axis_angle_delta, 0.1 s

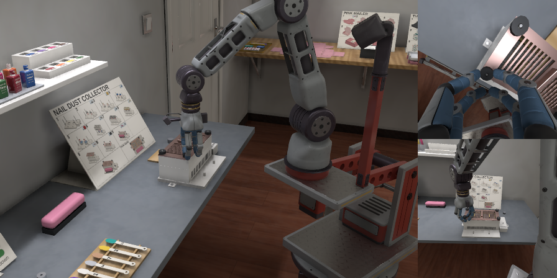R 739 -140 897, -1 0 -100, -38 -92 0, 19, tips 18 -18 147, 18 17 146, -18 10 144, -18 -11 144. Base. Camera 1489 954 1530, -55 -73 -40, -80 60 0

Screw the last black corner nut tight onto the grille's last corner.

position: 0.7 0.7 0.0; rotation: -0.01 -0.01 -1.00 31.0; gripper: 0.5; thumb: 0.1 0.4 -0.1; index: -0.1 -0.2 0.0; middle: 0.0 0.4 0.2; ring: 0.0 -0.3 0.1
base: 0.0 0.0 0.0
